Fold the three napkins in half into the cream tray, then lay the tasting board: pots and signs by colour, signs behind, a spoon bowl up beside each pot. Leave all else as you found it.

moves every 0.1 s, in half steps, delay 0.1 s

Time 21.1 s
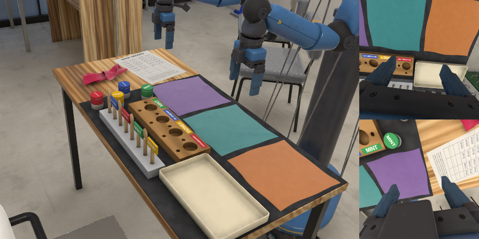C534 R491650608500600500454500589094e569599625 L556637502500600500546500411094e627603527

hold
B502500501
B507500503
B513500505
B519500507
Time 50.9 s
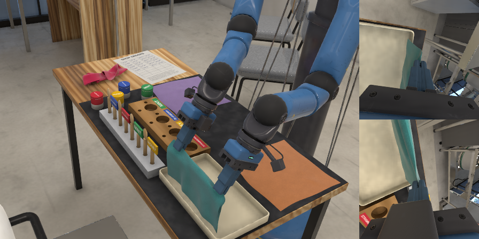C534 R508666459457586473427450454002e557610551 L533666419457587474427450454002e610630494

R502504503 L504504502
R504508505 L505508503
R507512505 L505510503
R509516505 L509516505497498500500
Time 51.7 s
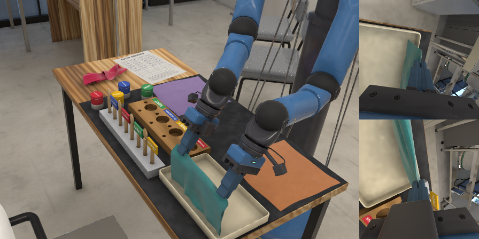C534 R511672461457586473427450454002e559613553 L536672421458586473427450454002e613632497

R516518510 L515518509498500501500
R516518510498500501500 L516518510
R516518510 L517516509
R516516510 L517516509500500503500
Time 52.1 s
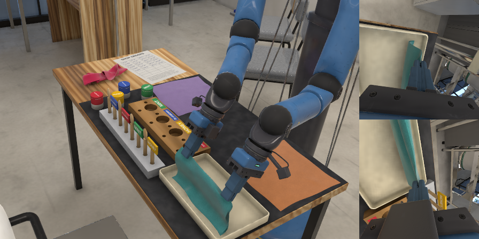C534 R515676463457586473427449454002e561616556 L540676423457586472427449454002e616633500

R513516510500500503500 L516518510
R514518512 L515516509498500501500
R516518510500500503500 L516516510497500502500
R516516510 L516516510
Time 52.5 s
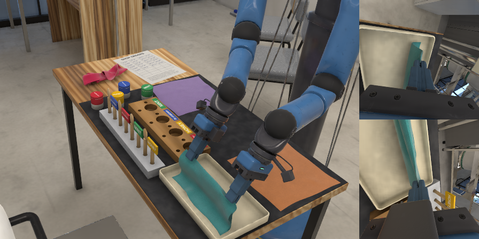C534 R518680466456585472428448454002e563618558 L543680425456585472428447455002e619635503

R516516510497500502500 L517516509498500501500
R516516510 L517516509498500501500
R516516510500500503500 L516518510
R516516510500500503500 L515518509500500503500
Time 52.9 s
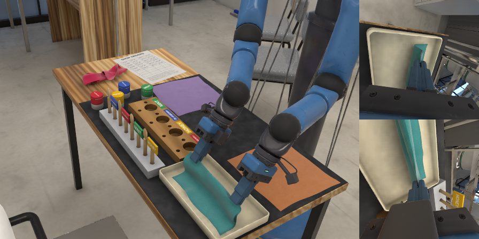C534 R521683468454584471429446455002e565621562 L547683428455584471429446455002e623636507

R516518510 L515516509
R516518510 L516518510498500501500
R514518512498500501500 L516516510
R513516510 L516518510498500501500
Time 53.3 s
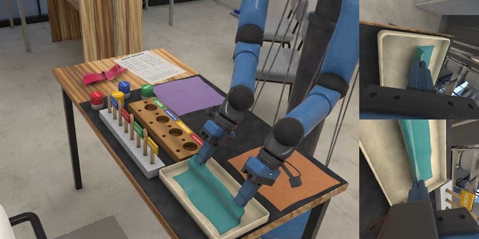C534 R525688470454584471429445455002e567623564 L550688430453583471429445456002e626637510

R515516509500500503500 L515518509
R516518510 L516518508498500501500
R515518509498500501500 L516516508497500502500
R512514508498500501500 L513514507
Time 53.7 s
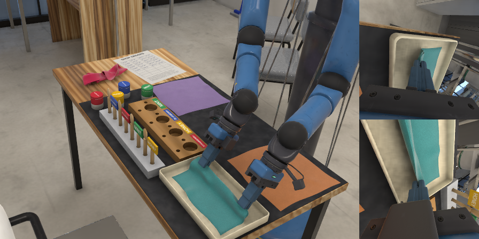C534 R528691472452583470430444456002e569625566 L554692432452583470430444456002e628638513

R509512508 L509510505
R507508505 L505508503
R504504502 L502504503
R501502502 L501502502
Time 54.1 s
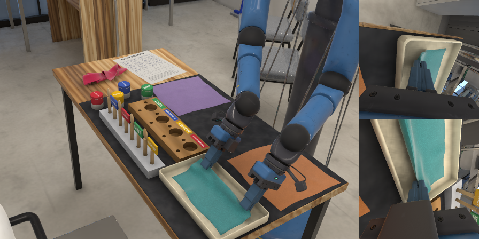C534 R530694473452582469430443456002e570626568 L555694433452582469430443457002e630638516

hold
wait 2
R500500500498500501511 L500498500500500500511
hold
hold
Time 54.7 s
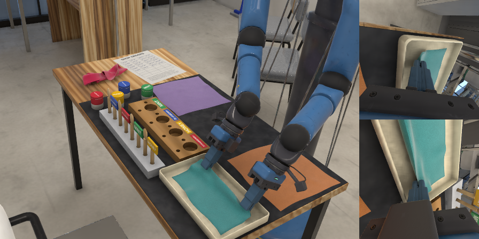C534 R530694473452582469431443456002e570626568 L555694433452582469430443457002e630638516

hold
R500498500 L500500500
hold
hold
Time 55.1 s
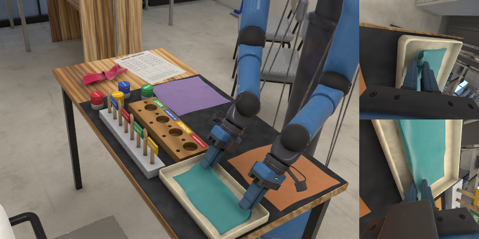C534 R530694473452582469431443456013e570626568 L555694433452582469430443457013e630638516

hold
R500498500
R500496500 L501496502
R501494502 L503494500
R505490503500502500500 L504490502
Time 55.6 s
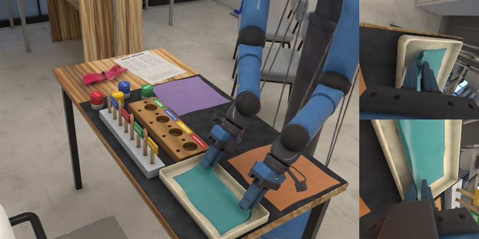C534 R530694473452582469431443456013e570626568 L555694433452582469430443457013e630638516

R509484505 L507484505500498503500
R511480507 L512480508
R513478510503500500500 L516478510
R517474512503500500503 L517474512502500499503
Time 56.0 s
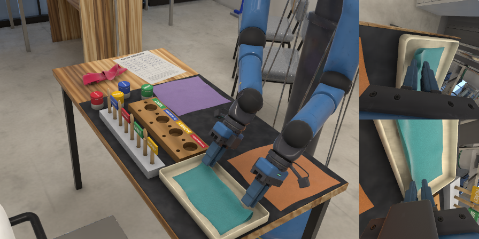C534 R532690474451582469430442457013e571627570 L557690434451581469431442456013e632638518

R520468512503500498500 L520468512503500498500
R522464515503500495506 L522464515503500495506
R528460519507500489500 L528460519507500489500
R535460521510500484510 L535460521510500484505
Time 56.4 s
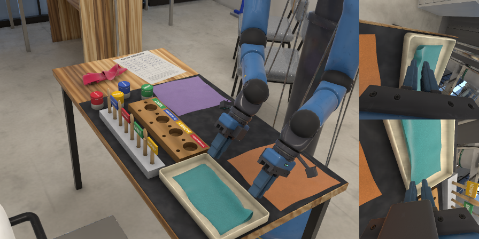C534 R536684477453583471429445456013e573629573 L562684437453583470430444455018e634638521

R541472523511500481500 L541474523512500483500
R548488525511500481515 L547490527512500480506
R558502528513500482500 L558502528512500480500
R568510530514500479510 L569510529514500479505
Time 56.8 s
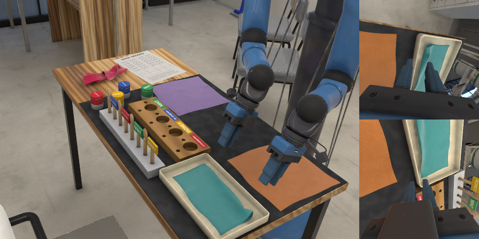C534 R545677482464591478423458452024e574630575 L570678442464590477424457451029e634638522

R577516533514502479500 L577516533515502478500
R581520535515500478506 L580518533515502478506
R571520531514500479500 L579522535513500477500
R542512518507500487500 L568524530511500478500
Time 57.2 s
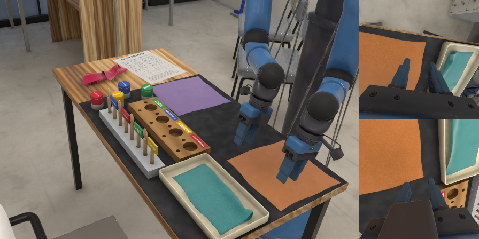C534 R562681490479597488418476448040e576630576 L587681449479597488418476448040e637638526

R513504507 L541516519507500487500
L512504506
L503500500502500499500
L500500500
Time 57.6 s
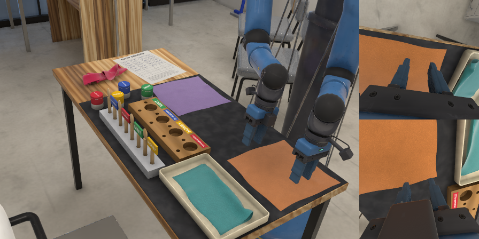C534 R567682492485598491417483448040e577631577 L597684454489599493416486447040e638638529

hold
R498500501 L496500501 B500500502
R494500505500502500500 L490500500500502500500 B500500505
R488500507500504500500 L484500502500504500500 B500500508
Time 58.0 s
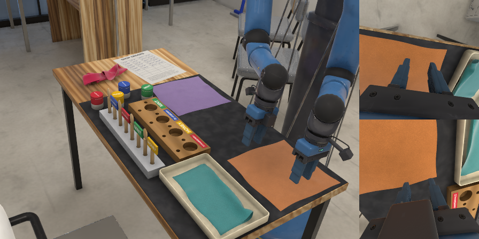C534 R567682492485598491417483447040e577631577 L597684454489599493416487447040e638638528

R485500510500506500500 L478500505500506500500 B500500511
R483500511500506500500 L474498506500506500500 B500500514
R480500513500506500500 L471498508500506500500 B500500517
R478498515500508500500 L469500509500508500500 B500500519
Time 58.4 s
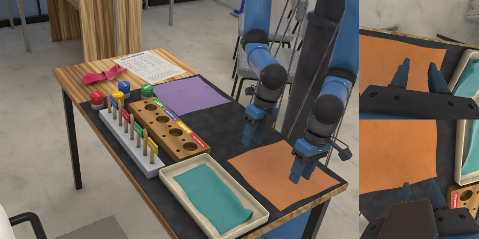C534 R567683492485599491416483448040e576631577 L596684454489599493416487447040e639638527

R475498517500508500500 L466500509500508500500 B500500520
R474500518501508502500 L463500509500508500500 B500500521
R475500517501510502500 L461500508501508502500 B500500521
R475500517500510500500 L463498509500508503500 B500500521
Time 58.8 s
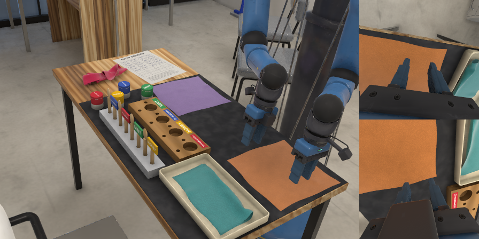C534 R567682492485598491417483448040e575632577 L596684454490599493416487447040e642638526

R475500517500508500500 L466498509498508501500 B500500521
R477500516500506500500 L466500509500508500500 B500500520
R478500515500506500500 L469500507500508500500 B500500518
R483500514500506500500 L474498506500506500500 B500500515
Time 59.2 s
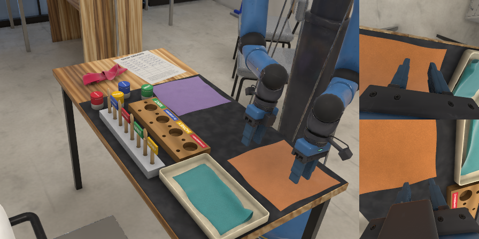C534 R567682492485599491416483448040e573634577 L596684454489599493416487447040e644638525

R486500511500506500500 L478500505500504500500 B500500512
R488500507 L484500505501504502500 B500500510
R492498503500502500500 L490498503 B500500507
L496498501500502500500
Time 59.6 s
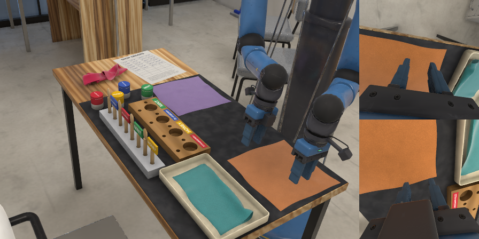C534 R567683492485599491417483448040e572634577 L596684454489599493416487447040e645638524

hold
hold
R505502503502500499500 L504502502502500499500
R513506507502500496500 L509506505502500496500
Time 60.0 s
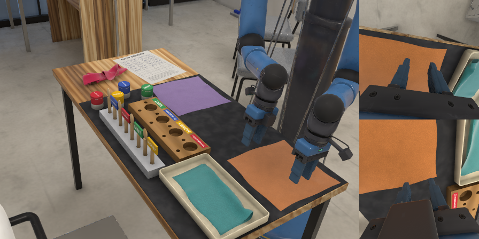C534 R567682492485599491416483448040e572634576 L596684454489599493416487447040e645638524

R524514514504500492500 L516510510503500495500
R532520518507500489500 L521514514504500492500
R537524521507500487500 L525520516505500491500
R537526521507500487500 L525524516507500489500
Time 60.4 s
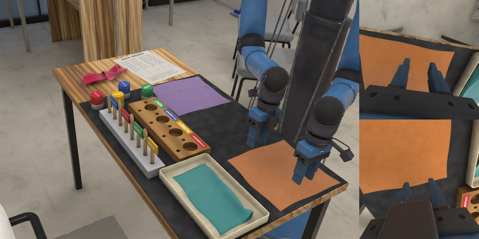C534 R573686495492600495416491447040e573634577 L600687456494600496415493447040e646638525

R532528518507500489500 L521524514505500491500
R523526513504500492500 L516524510503500495500
R515526509503500495500 L509524505
R507526505 L505524503502500499500
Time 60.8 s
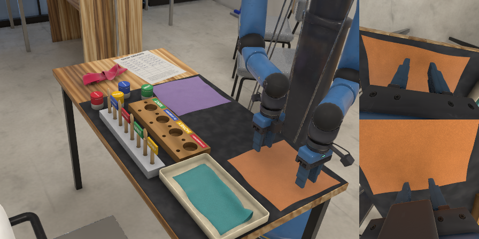C534 R579692499499600500415499447040e573635579 L604692459499600500415499447040e647638527

R503522500 L501522502
R500518500 L500520500
R500514500 L500512500
R500508500 L500506500
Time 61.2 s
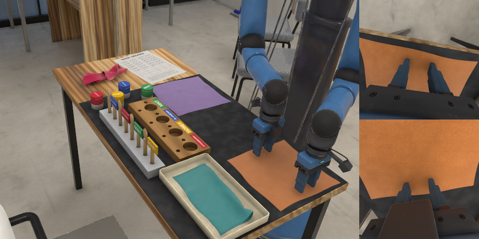C534 R580697499500600500415500447040e573635579 L605697459500600500415500447040e647638527

L500502500
hold
hold
R500502500499500498505 L500502500500500500505
R500504500 L500504500
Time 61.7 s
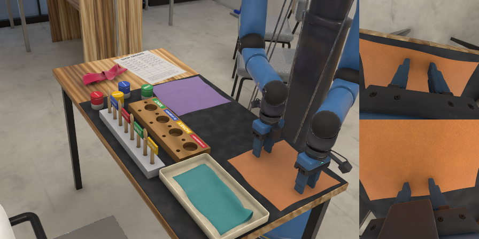C534 R580698499500600500415500447040e573635579 L605698459500600500415500447040e647638527

R500504500 L500504500
R500504500 L500506500
R500504500 L500506500
R500506500 L500506500
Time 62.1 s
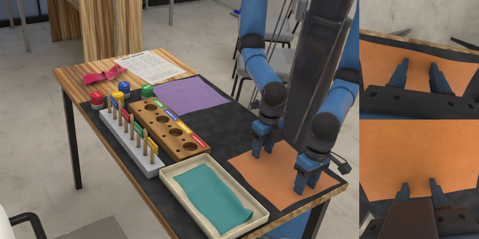C534 R580699499500600500415500447045e573635579 L605699459500600500415500447045e647638527

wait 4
R500504500
hold
hold
R500506500
R500506500500500500493 L500506500500500500493
hold
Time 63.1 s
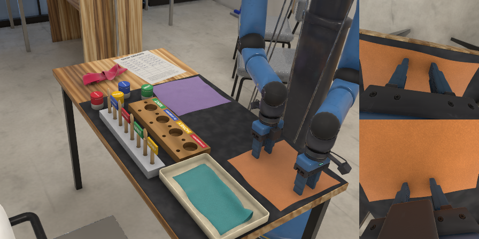C534 R580699499500600500415500447045e573635579 L605699459500600500415500447045e647638527

R500504500
R500504500500500500504
R500506500
hold
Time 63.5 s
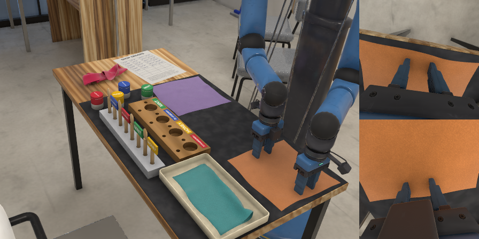C534 R580699499500600500415500447039e573635579 L605699459500600500415500447039e647638527

R498506501500500500495 L500506500500500500495
hold
hold
hold
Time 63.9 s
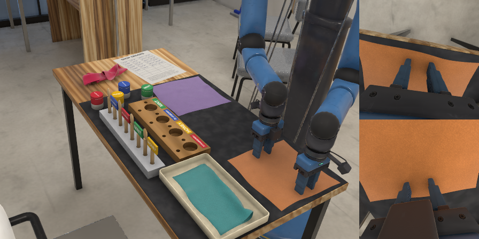C534 R580699499500600500415500447039e573635579 L605699459500600500415500447036e647638527

hold
L500504500
R500504500500500500494 L500504500501500502493
hold
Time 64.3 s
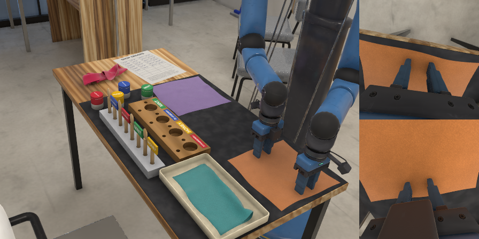C534 R580699499500600500415500447035e573635579 L605699459500600500415500447035e647638527

R498506501 L499506498
hold
hold
hold
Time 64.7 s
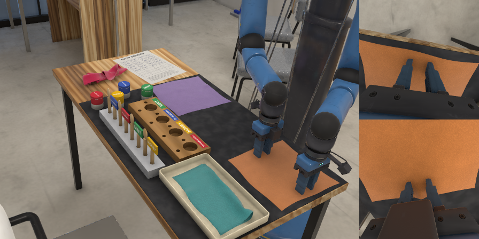C534 R580699499500600499415500447030e573635579 L605699459500600500415500447030e647638527

R498506501500500500494 L498504501500500500495
hold
L500506500
hold
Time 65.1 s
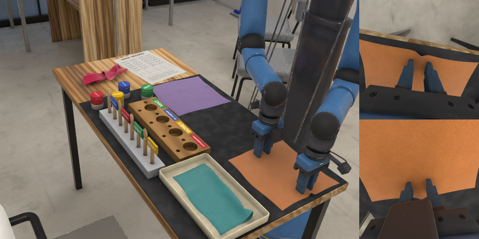C534 R580699499500600499415500447030e573635579 L605699459500600500415500447025e647638527

R500500500 L500500500
hold
hold
hold
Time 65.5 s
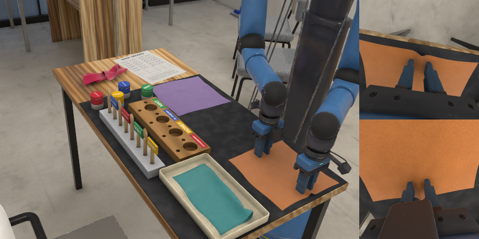C534 R580699499500600500415500447024e573635579 L605699459500600500415500447025e647638527

hold
hold
R499504498 L499504498
R500506500 L500506500
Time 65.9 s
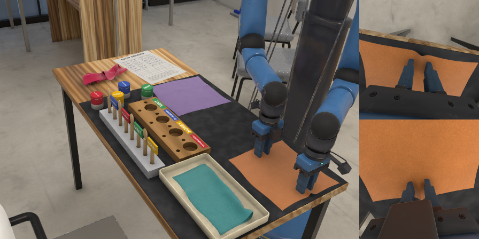C534 R580699499500600499415500447024e573635579 L605699459500600500415500447025e647638527

L500508500
R499506498500500500490 L500508500500500500490
R499508498500500500490 L500508500500500500490
R500508500500500500490 L500506500500500500490
R500506500
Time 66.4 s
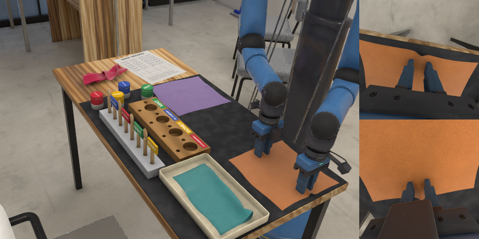C534 R580699499500600500415500447024e573635579 L605699459500600499415500447025e647638527

R499506498500500500490
hold
hold
hold
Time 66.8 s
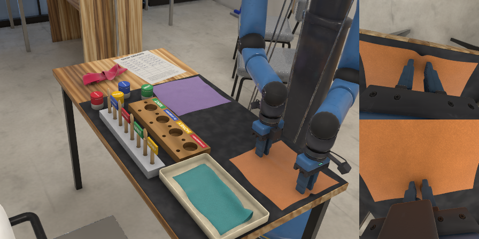C534 R580699499500600500415500447015e573635579 L605699459500600499415500447025e647638527

hold
hold
R497506500500500500497 L499506498500500500494
hold
hold
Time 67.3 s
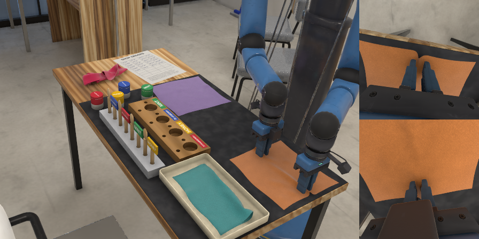C534 R580699499500600500415500447013e573635579 L605699459500600499415500447016e647638527

hold
hold
hold
R498506501500500500495 L500506500500500500496
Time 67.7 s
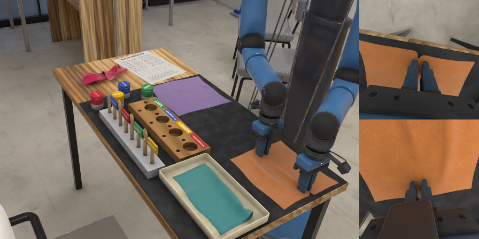C534 R580699499500600499415500447013e573635579 L605699459500600499415500447012e647638527

hold
R498506501500500500495
hold
hold
hold
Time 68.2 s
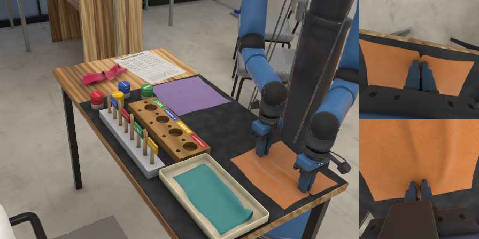C534 R580699499501600499415500447013e573635579 L605699459500600499415500447008e647638527

hold
R498508501
R498508501501502502495 L500508500
R498506501501502502495
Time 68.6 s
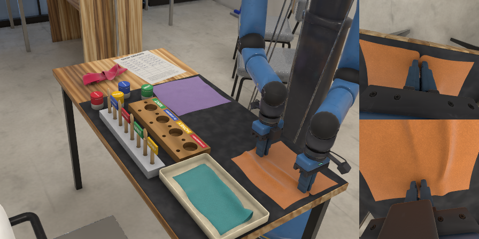C534 R580699499500600499415500447007e573635579 L605699459500600499415500447008e647638527

L500506500
hold
R498508501
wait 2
R498506501
L502508499
hold
L500506500
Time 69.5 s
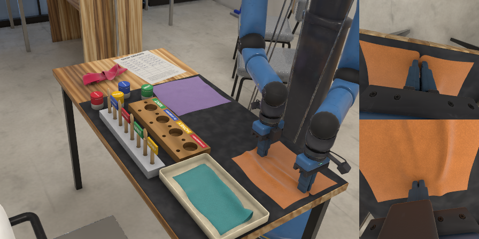C534 R580699499500600499415500447002e573635579 L605699459500600499415500447008e647638527

hold
hold
R498508504
hold
hold
R500506503
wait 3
R497508502
hold
hold
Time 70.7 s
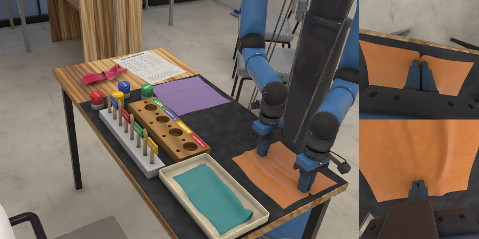C534 R580699499500600499415500447002e573635579 L605699459500600499415500447007e647638527

R500506503
hold
hold
hold
R498508504
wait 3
R498506504
hold
hold
R500508503 L502506499
hold
hold
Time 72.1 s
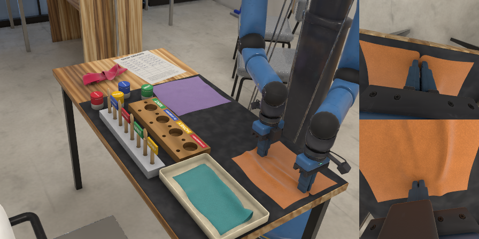C534 R580699499500600499415499447002e573635579 L605699459500600499415500447007e647638527

hold
R498506504
hold
hold
R498508504
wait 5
R500506503
hold
hold
R498508504
hold
hold
R498506504 L502504499
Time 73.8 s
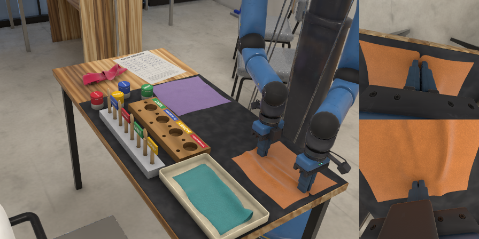C534 R580699499500600499415499447002e573635579 L605699459500600499415500447007e647638527

R498502504 L502502499
R498496504 L502496499
R498490504 L502488499
R498484504 L502482499500500500495
R500478503501498502500 L501476502
